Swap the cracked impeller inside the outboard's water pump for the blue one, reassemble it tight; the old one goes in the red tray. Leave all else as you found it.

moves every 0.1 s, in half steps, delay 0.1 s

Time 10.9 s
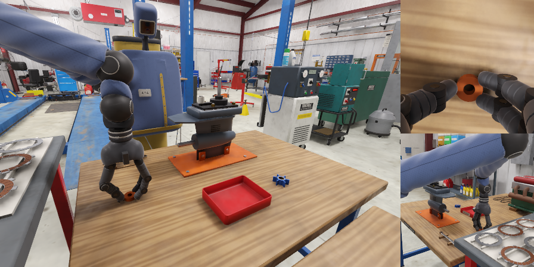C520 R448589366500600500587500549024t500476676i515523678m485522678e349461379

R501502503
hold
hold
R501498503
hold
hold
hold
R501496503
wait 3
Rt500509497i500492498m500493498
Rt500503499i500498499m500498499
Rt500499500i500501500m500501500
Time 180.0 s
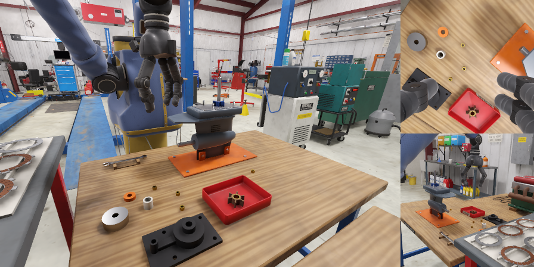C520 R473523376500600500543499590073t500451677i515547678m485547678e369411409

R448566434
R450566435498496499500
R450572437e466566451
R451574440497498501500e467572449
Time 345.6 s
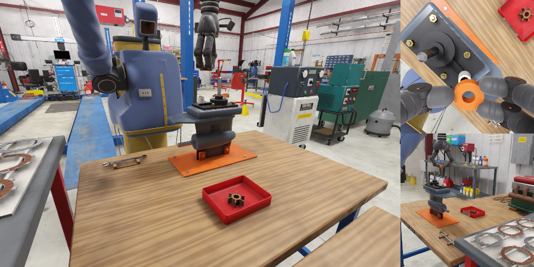C520 R513499430500600500470500405026t500474658i515522659m485523660e401401425

R558500560
R541520542
R522530522
R507528511
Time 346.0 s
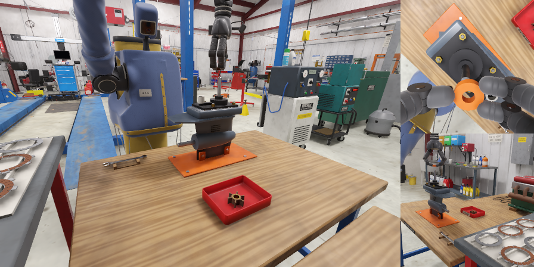C520 R522502439500600500470500405025t500474658i515522659m485523660e411403427

R502516505
R501506503
hold
hold
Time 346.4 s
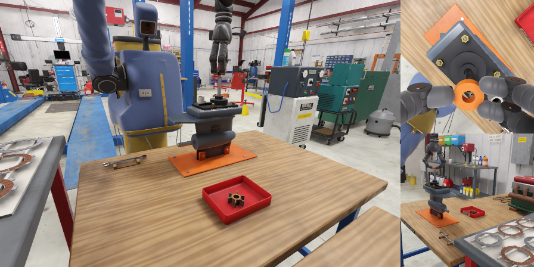C520 R522504439500600500470500405025t500474658i515522659m485523660e411404425

R501508503
R499516502
R500520500
R501518503
R501524503
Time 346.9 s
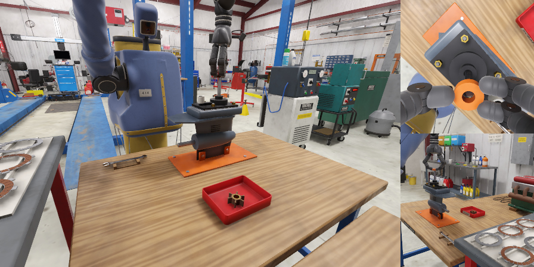C520 R522508439500600500470500405025t500474658i515522659m485523660e412406423

R501534503
R501546503
R501554503
R501548503
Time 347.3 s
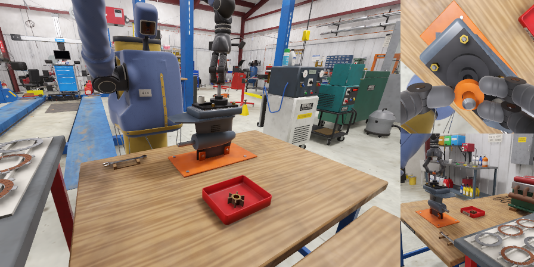C520 R522516439500600500470500405025t500474658i515522659m485523660e414410418

R501538503
R500526504
R501518503e506506497
R501508503e504500500
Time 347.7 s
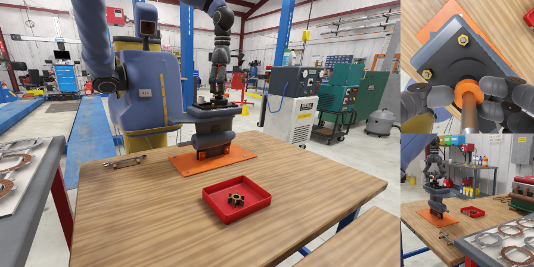C520 R522524439500600500470500405025t500474658i515522659m485523660e415413416

Re503500499
hold
hold
hold
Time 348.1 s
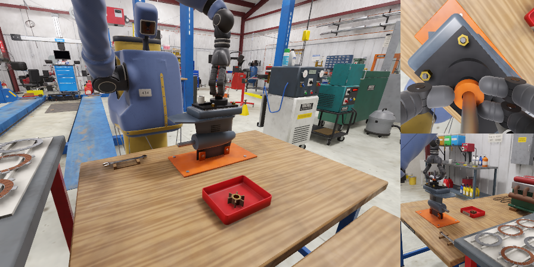C520 R522524439500600500470500405025t500474658i515522659m485523660e415413416

R501498503
Rt500501500i500499500m500498500
R501496503t500500499i500499500m500499500
Rt500498500i500502500m500501500
R501496503t500497500i500503500m500503500
R501496503t500496501i500504500m500504500
R501494503t500493501i500509500m500509500
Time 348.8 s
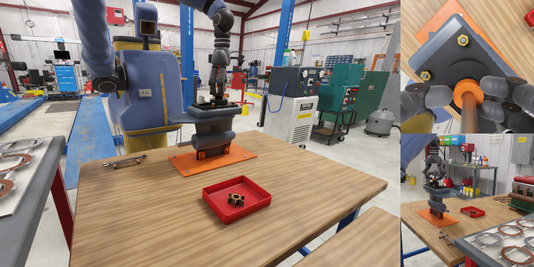C520 R522524439500600500470500405030t500472658i515524660m485525660e415412416

R501488503t500490505i500516510m500516510
R501476503t500485515i500521518m500521517
R501456503t500477516i500526516m500525515
R501430503t500473511i500526508m500526508
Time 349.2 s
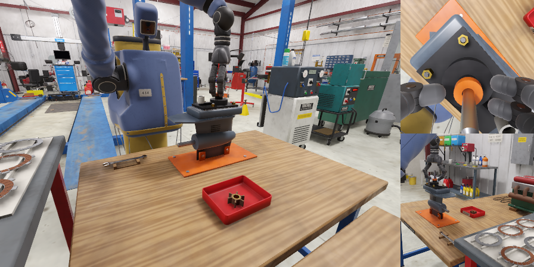C520 R522521439500600500470500405065t500457669i515545674m485545674e414410418

R501410503t500473504i500524502m500524502
R502398504t500471500i500526500m500526500
R500394509499500502500t500477501i500526500m500526500
R496394516
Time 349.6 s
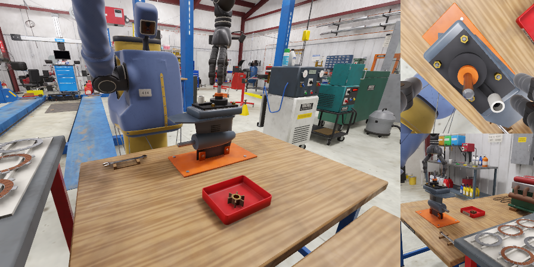C520 R522505439501600500470500405124t500426677i515573679m485573678e411404424

R487400527
R480406539t500494498
R476416546t500496499e471454568
R477430544t500497499e467452578
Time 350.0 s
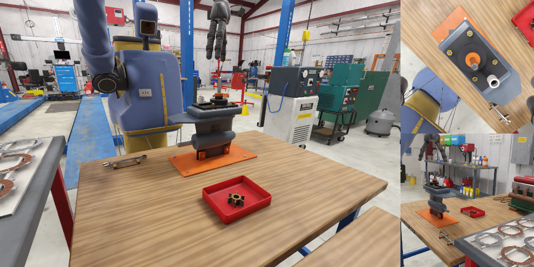C520 R519484444500600500470500405152t500411678i515591678m485591678e406395436

R481450538e475464560
R486470529
R491488516
R496496507
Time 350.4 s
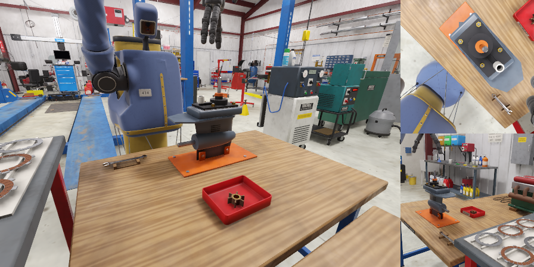C520 R515473452500600500470500405152t500408677i515591678m485591678e400387448

R500498504
hold
hold
hold
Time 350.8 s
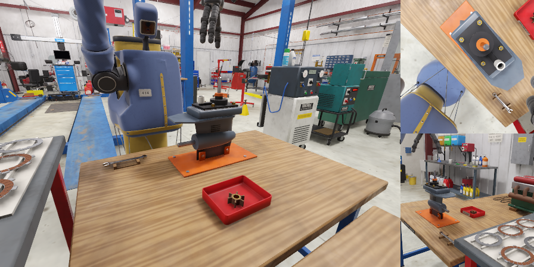C520 R514473452500600500470500405152t500408677i515591678m485591678e400387448

hold
hold
R502500505
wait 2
R501498503
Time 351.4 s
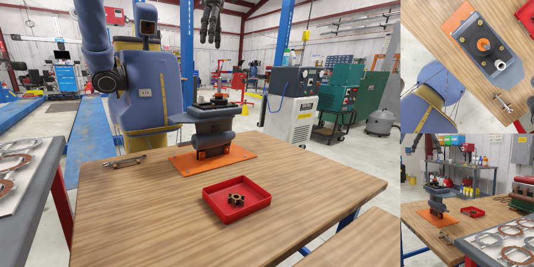C520 R514473452500600500470500405152t500408677i515591678m485591678e400387448

hold
hold
hold
hold
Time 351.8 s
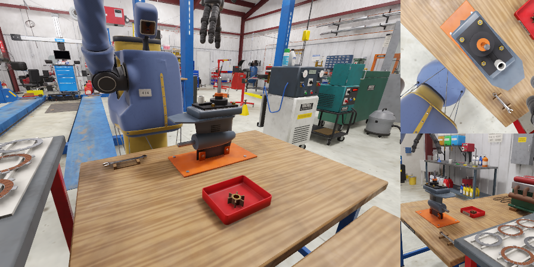C520 R514473452500600500470500405152t500408677i515591678m485591678e400387448

hold
hold
hold
hold
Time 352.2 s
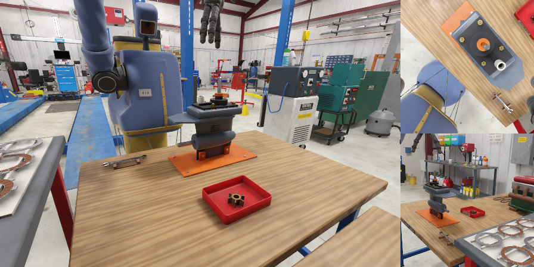C520 R514473452500600500470500405152t500408677i515591678m485591678e400387448

done
